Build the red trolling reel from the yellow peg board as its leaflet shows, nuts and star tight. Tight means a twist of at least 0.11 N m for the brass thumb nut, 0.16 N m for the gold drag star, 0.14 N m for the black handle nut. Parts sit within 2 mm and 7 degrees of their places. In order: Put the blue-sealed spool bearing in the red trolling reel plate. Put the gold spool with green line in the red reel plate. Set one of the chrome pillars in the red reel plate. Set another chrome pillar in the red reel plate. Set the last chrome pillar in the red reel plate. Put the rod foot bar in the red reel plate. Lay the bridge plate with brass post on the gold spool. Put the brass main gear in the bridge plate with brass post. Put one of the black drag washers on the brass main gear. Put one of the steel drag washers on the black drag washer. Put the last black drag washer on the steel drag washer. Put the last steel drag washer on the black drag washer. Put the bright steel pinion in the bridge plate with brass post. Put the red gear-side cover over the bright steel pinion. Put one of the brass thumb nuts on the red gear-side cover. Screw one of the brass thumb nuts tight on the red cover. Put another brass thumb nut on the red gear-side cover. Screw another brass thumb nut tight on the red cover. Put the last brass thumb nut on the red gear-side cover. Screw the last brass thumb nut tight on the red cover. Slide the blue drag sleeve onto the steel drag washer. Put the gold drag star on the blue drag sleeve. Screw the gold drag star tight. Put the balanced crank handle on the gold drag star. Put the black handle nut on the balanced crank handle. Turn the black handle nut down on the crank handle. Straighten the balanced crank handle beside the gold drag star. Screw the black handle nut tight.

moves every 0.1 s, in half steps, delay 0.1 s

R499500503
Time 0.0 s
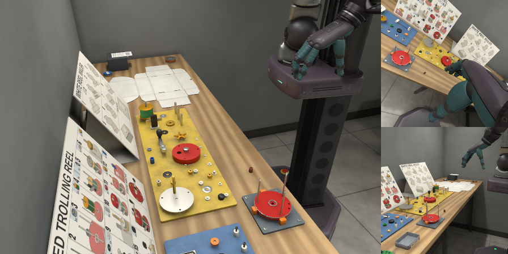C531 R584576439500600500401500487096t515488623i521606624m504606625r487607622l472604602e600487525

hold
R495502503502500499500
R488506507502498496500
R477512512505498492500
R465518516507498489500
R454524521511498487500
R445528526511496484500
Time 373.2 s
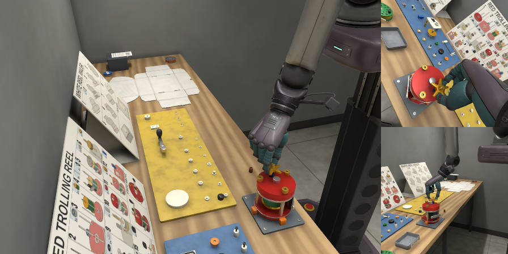C531 R546620398502600500432501427012t515527624i515562626m507545563r490543556l478542551e569484398

Rt500482500i500524499m500499504r500498506l500499503
Rt500490500i500515499m500499508r500499505l501498506
Rt500499500i500503500m499500506l500500503
Ri500497500m499500506r500500502l500500503
R502498503t500502500r500500502l500500502
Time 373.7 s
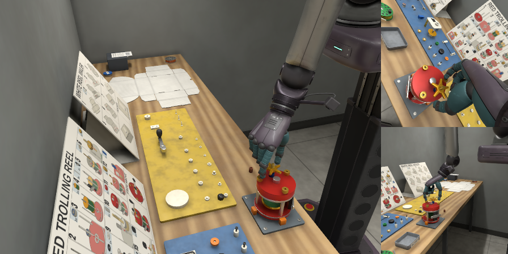C531 R546620398502600500432501427036t515512624i515582625m506543572r490541562l478540557e569484398

R505496509503500498500m500500502r500500502
R510494513507500496500r500500502l501500501
R512492516510500494500l501500501
R513492518510500494500
R505494525509500495500r500499501
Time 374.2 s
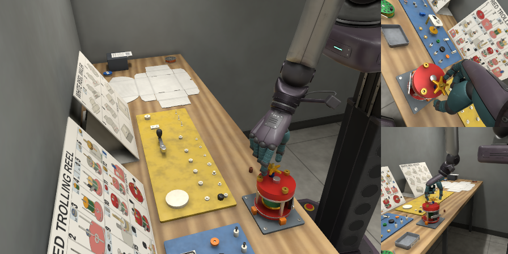C531 R548620399504600504432505427034t515513624i515581625m506543574r490541565l479540559e569483398

R501496532
R502498538
R510500540
R523500538i500498500
R533500532i500497500
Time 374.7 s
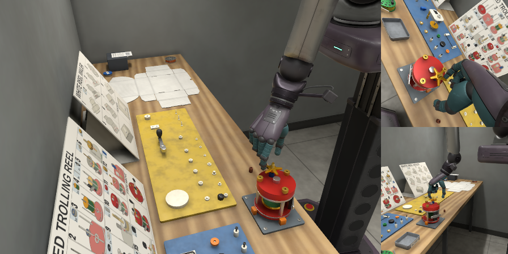C531 R549619406506600506432509427035t515513624i515583625m506543574r490540566l479540559e568481401

R539500519i500496500
R544500507i500495500
R543500490
R539498479i501495501
R530498468i501496501
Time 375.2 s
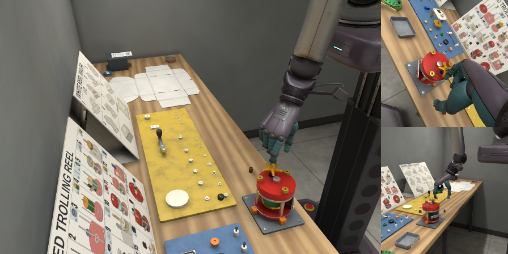C531 R556619408506600506432509427034t515513624i514581625m506543574r490540566l479540559e569483398

R517498462
R503500459
R490500460i501501500e522492494
R478500467i500503500e511492498
R469498476e499494505
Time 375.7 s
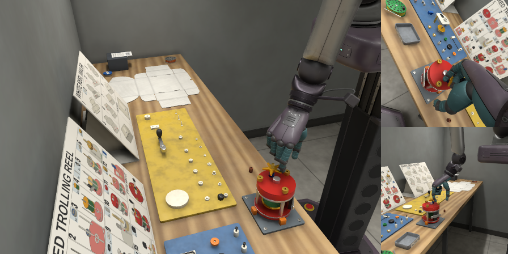C531 R558619400506600507432509427031t515513624i515575626m506543574r490540566l479540559e575481396

R462498488i500505500
R458498500i500506499
R460500515i500507499
R466500525i499506499
R474498534i499505500
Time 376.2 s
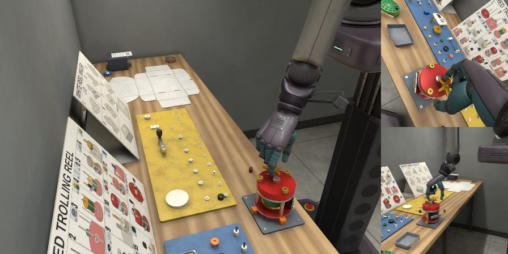C531 R550619398506600507432509427033t515513624i516580625m506543574r490540566l479540559e572480398

R485498541
R499498545i499501500
R512500544i499499500
R524500537i499498500
R535500531i499496501
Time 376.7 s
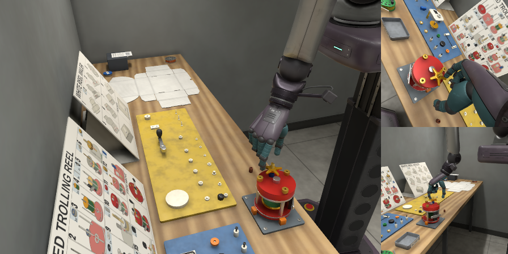C531 R549619406506600506432509427036t515513624i515585625m506543574r490540566l479540559e566481401

R541500518i499495501
R545500506i500493500
R543500490i501493500
R539500479i501493500
R528498469i501495500
